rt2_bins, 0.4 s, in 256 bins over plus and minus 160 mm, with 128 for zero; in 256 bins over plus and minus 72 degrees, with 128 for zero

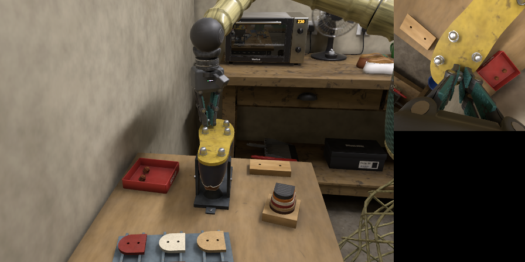R 688 49 172, 0 0 -100, 90 44 0, 11. Camera 547 927 535, 18 -89 -41, -98 -19 -2

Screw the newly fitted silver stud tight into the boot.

0 128 128 128 128 128 118 255
